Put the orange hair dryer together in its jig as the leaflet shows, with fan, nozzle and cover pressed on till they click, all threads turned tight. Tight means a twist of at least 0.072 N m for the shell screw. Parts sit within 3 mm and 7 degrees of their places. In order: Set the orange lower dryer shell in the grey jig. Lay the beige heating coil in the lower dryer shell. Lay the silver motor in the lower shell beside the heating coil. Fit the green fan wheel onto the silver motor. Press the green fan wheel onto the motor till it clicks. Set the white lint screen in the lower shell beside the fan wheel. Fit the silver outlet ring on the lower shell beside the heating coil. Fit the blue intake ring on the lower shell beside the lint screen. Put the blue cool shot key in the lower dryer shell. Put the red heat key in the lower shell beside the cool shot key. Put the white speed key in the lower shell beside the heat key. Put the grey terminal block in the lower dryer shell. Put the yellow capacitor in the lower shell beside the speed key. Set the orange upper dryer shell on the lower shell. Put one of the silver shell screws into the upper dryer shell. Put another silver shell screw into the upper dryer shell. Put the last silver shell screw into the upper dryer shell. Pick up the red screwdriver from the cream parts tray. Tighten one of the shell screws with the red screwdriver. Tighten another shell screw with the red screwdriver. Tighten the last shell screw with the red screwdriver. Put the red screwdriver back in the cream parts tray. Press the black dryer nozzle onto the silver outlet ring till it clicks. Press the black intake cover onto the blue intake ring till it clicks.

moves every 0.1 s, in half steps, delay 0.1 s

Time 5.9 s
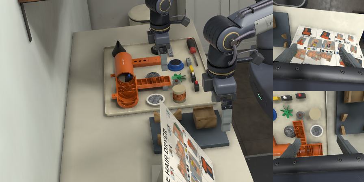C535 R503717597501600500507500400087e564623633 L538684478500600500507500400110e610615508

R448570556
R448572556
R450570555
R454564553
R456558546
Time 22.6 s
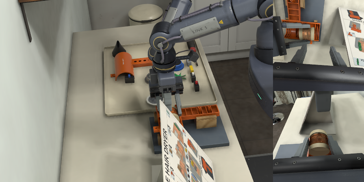C535 R508733539508546411400500491049e537654639 L505712531500600500507500400060e576623516

R502518498 L502498500
R502504500
hold
hold
R502502500
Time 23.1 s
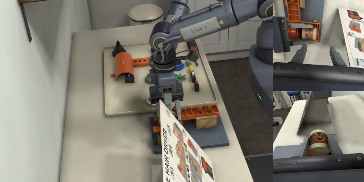C535 R507737538506543410400500493049e535659640 L505712531500600500507500400060e576623516

R504506499
R504508499
R502508502
R501506504
R501506504
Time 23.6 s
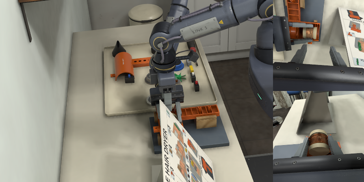C535 R507739538506543410400500493049e534661640 L505712531500600500507500400060e576623516

R501506504
R501508504
R503508504
R502508502
R502506500
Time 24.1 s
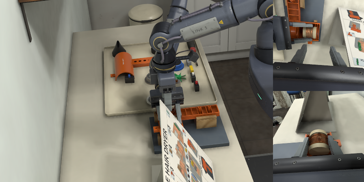C535 R507741538506542410400500493049e533662640 L505712531500600500507500400060e576623516

hold
hold
R502498502
hold
R502498502500500500510
R502498502500500500504
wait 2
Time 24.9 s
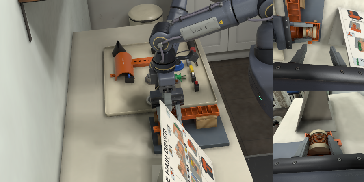C535 R507742538506543410400500493053e533663640 L505712531500600500507500400060e576623516

hold
hold
hold
hold
R500476500
R500454502
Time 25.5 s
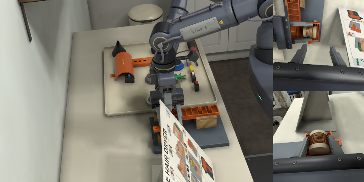C535 R507742538506543410400500493052e533663640 L505712531500600500507500400060e576623516

R504444509504498501500
R508452519511496502500
R510468531519492502500
R511486543527490503497
R511500553531490504500
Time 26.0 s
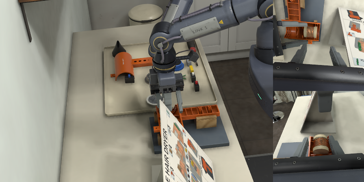C535 R508731543509552415401500489053e539650639 L505712531500600500507500400060e576623516

R513506561536488505500
R513512563536488507500
R512516565538488506500
R512518565536488507500
R511516563537486509500
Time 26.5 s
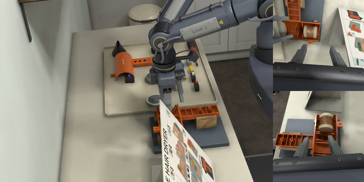C535 R511734559514577437402500479050e549637632 L505712531500600500507500400060e576623516

R512516565537486511500
R511514563535488511500
R512514565535488511500
R510514565537488511500
R510514565537488513500
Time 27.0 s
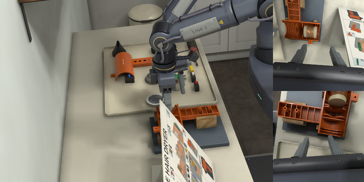C535 R514738577511594467405500467050e557630624 L505712531500600500507500400060e576623516

R510512565535488513500
R510512565534486515500
R507512564534486515500
R507510564534488515500
R508510566534488517500
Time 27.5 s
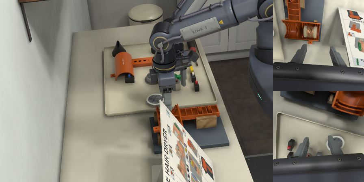C535 R516742594500600500410500456050e565627615 L505712531500600500507500400060e576623516

R507510564532488518500
R507510564532488518500
R506508560530490518500
R505506554528490517500
R505504544521492514500
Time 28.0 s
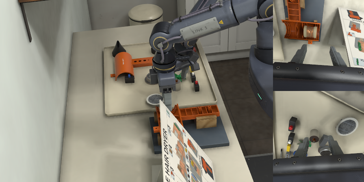C535 R517744610483595527415500447050e575627602 L505712531500600500507500400060e576623516

R504502528514494509500
R501500516
hold
hold
hold
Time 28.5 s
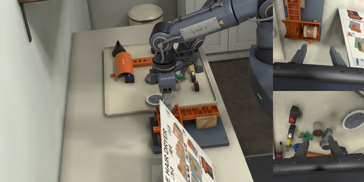C535 R517745616477591535417500444050e579629596 L505712531500600500507500400060e576623516

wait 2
R502516502
R504534501
R502544502
R502542502
R502538500
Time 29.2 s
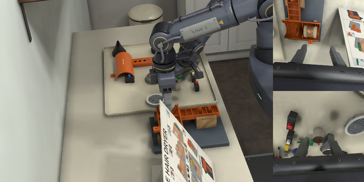C535 R517752616477591535417500444050e576633593 L505712531500600500507500400060e576623516

R502532500
R500518502
hold
R502498502
R502498502500500500477
hold
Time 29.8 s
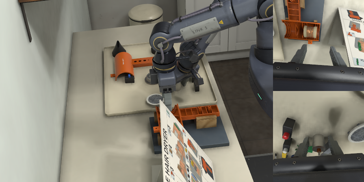C535 R517758615477591535417500444050e572638590 L505712531500600500507500400060e576623516

hold
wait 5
R502498502500500500495
hold
hold
R502476498
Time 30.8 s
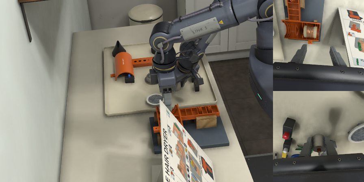C535 R517758616477591535417500444031e572638590 L505712531500600500507500400060e576623516

R501456494498502498500
R501456484491504494500
R498464470483508489500
R495472458477510486500
R496476450472512483500
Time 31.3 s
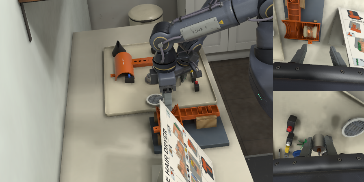C535 R517750612482594530415500447031e574631597 L505712531500600500507500400060e576623516

R495478446468512482500
R494478444466512483500
R494478444468512484500
R494478444468514486500
R494478444467514487500
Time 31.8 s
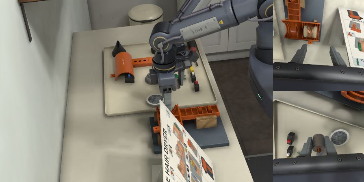C535 R515744597499600503410500456031e566627613 L505712531500600500507500400060e576623516

R494476444467512487500
R492474444467512487500
R492476444465514489500
R492476442465514489500
R492474444465514489500
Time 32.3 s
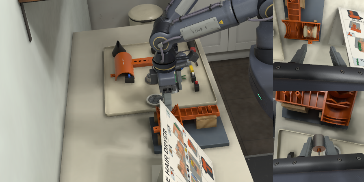C535 R513738582509596473405500468031e560628624 L505712531500600500507500400060e576623516

R490476445465512491500
R490480445466512493500
R490482443464514493500
R490482445464514493500
R490482445464512493500
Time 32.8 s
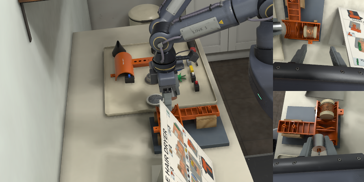C535 R510732566512581443402500480031e553633632 L505712531500600500507500400060e576623516

R489482449464512495500
R490486453469512496500
R493492458473510497500
R495514468479508498500
R496536482485506499500
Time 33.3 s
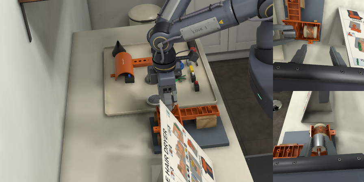C535 R507729553508560420400500490031e545641640 L505712531500600500507500400060e576623516

R500544492
R502538498
R502522500
R502506502
hold
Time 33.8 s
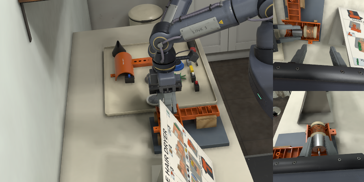C535 R506738550506554416400500493031e539651642 L505712531500600500507500400060e576623516

hold
hold
R502502500
R502506500
R504508497
R502508500
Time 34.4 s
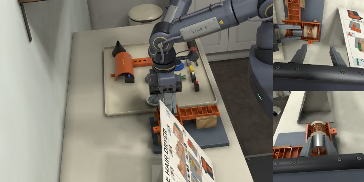C535 R507739550506555416400500493031e539651641 L505712531500600500507500400060e576623516

R502508500
R502508502
R502508500
R502506498498500500500
R502502498496500499500
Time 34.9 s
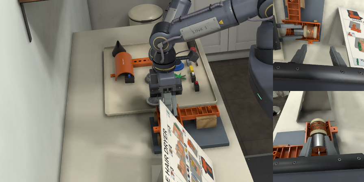C535 R507741549506555416400500493031e538653641 L505712531500600500507500400060e576623516

R502500500492500500500
R502500502490500500500
R503500504487500499500
R503498504487500499500
R501498504490500500500
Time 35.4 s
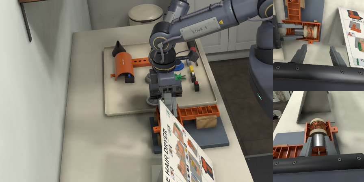C535 R507742549506548413400500493031e535658645 L505712531500600500507500400060e576623516

R502500502492500500500
R502502502494500499500
hold
R500500502498500500500
hold
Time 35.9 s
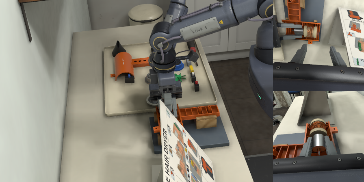C535 R507743550507542410400500493031e534662648 L505712531500600500507500400060e576623516

hold
R502498502500500500510
R502498502500500500507
hold
hold
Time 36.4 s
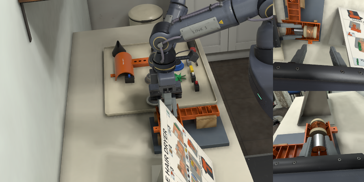C535 R507743550507542409400500493038e534662649 L505712531500600500507500400060e576623516

hold
hold
R502476500
R502456502
R503450514506502501500
R504460530515506501500
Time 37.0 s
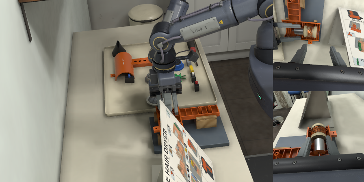C535 R507737550506542410400500493038e535659649 L505712531500600500507500400060e576623516

R507476545521508502500
R510494557527512501500
R510508569531514500500
R512514575535514499530
R512518577536514499500
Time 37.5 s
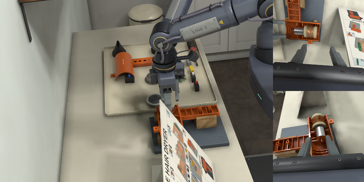C535 R509734565498562421400500503038e545642650 L505712531500600500507500400060e576623516

R512516579536514499500
R513516581536514497500
R513516581536514495500
R513516581536514495500
R513516581537516492500
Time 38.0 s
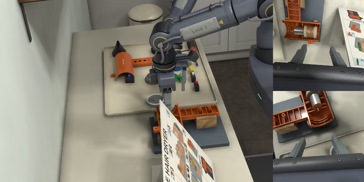C535 R511739586491584446401500517068e557628643 L505712531500600500507500400060e576623516

R515514581537516492500
R515514583537514490500
R515514583535514491500
R515514583534516489500
R517512580534516489500
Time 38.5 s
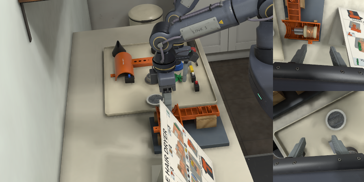C535 R515743608493597477405500531068e565623630 L505712531500600500507500400060e576623516

R517510580534514487500
R518510578534512487500
R515510572530512488500
R513506554523510491500
R510504537515506493500
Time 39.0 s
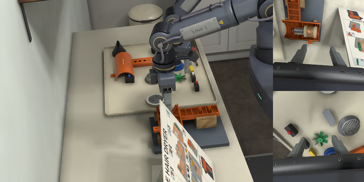C535 R519746628503600506409500543068e566626617 L505712531500600500507500400060e576623516

R506502517507504496500
hold
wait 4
R502500500
hold
hold
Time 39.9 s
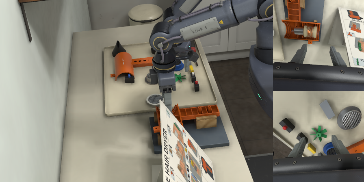C535 R519746631505599511411500545068e565627614 L505712531500600500507500400060e576623516

hold
R502518500
R502536500500498500500
R502544502
R502542502500500500500
R502538502
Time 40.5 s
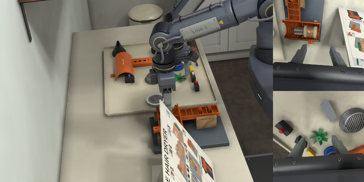C535 R520753631506599511410500544068e561631613 L505712531500600500507500400060e576623516

R500530500
R502516500
hold
hold
R500500502500500500486
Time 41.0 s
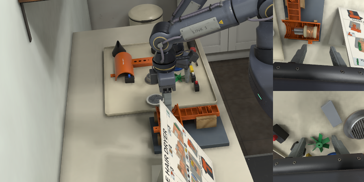C535 R520759631506599511410500544068e557635612 L505712531500600500507500400060e576623516

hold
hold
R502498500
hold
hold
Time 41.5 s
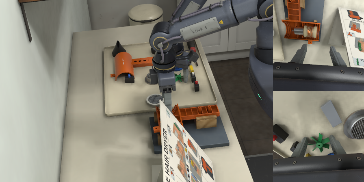C535 R519759631506599511410500544058e557635612 L505712531500600500507500400060e576623516

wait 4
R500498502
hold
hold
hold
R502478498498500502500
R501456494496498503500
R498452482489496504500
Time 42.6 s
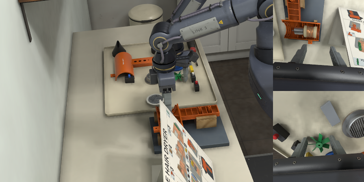C535 R519756630505599510410500544058e558634613 L505712531500600500507500400060e576623516

R493460469481494508500
R490470461478492511500
R491480457474490512500
R490484451470488512500
R487484448468488511500
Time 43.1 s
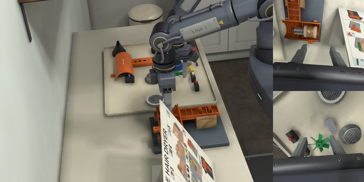C535 R517748621496600491407500537058e564625623 L505712531500600500507500400060e576623516

R489484445468488511500
R489482445466490511500
R490480445466490511500
R491480447466488511500
R490480445465488509500
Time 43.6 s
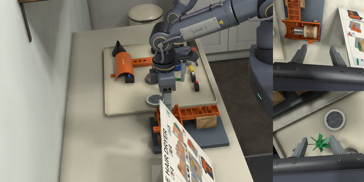C535 R514744606489592461404500527058e562624641 L505712531500600500507500400060e576623516

R489480445465488507500
R491480445465488507500
R492480444463488508500
R491478445463488508500
R491478447464488505500
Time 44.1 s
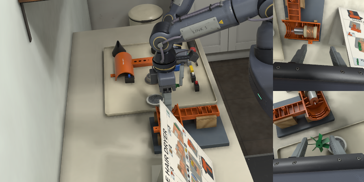C535 R511739591489573433401500516058e556631657 L505712531500600500507500400060e576623516

R493478448466488505500
R493476448464488503500
R493476448464488503500
R493476448464488503500
R495478448464488501500
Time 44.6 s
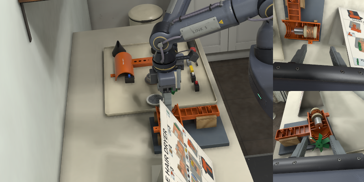C535 R508733577495548413400500505058e548644666 L505712531500600500507500400060e576623516

R493478448463488500500
R494482452465490499500
R495488458469492500500
R497496466475492499500
R499506476482494500500
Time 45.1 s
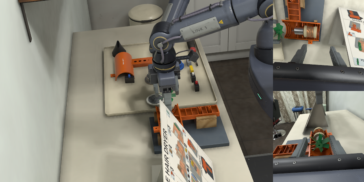C535 R506728565504519402400500495058e539661668 L505712531500600500507500400060e576623516

R501524485490496500500
R501538496
R502542500498500500500
R502538502
R502530500
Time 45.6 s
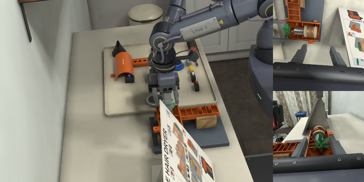C535 R506736562507512401400500493058e534673666 L505712531500600500507500400060e576623516

R502522500
R502512500
hold
hold
hold
R502498500502500500500
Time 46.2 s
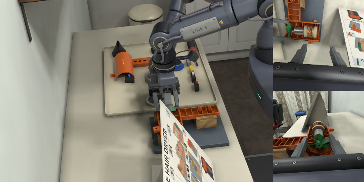C535 R506741562507512401400500493058e533678665 L505712531500600500507500400060e576623516

R504498497504500499500
R503498495
R503500493
R503500493
R503498493
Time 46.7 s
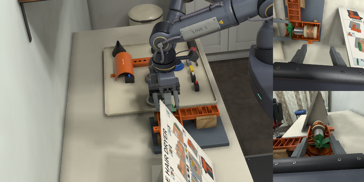C535 R506741561507514401400500493058e533677664 L505712531500600500507500400060e576623516

R503498493
R503498493
R503498493
hold
hold
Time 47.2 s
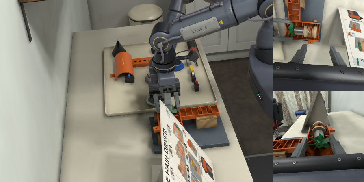C535 R506741559507514401400500493058e533677663 L505712531500600500507500400060e576623516

hold
R502498502500500500510
R502498502500500500508
hold
hold
hold
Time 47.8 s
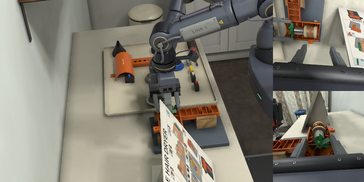C535 R506741559507514401400500493066e533677663 L505712531500600500507500400060e576623516

R500500500
hold
hold
hold
R502496508 L502496500500496500500
R501494516 L502494500500492500500
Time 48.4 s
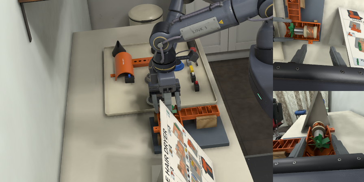C535 R506741559507514401400500493066e532677663 L505712531500600500507500400060e576623516

R500494520 L502500500498486502500
R502496518500500500460 L504510499498478502500
R502498512500500502460 L504516499499472504500
R501498504500500502460 L504520497499466504500
R502498502500500500460 L504518497499464504500
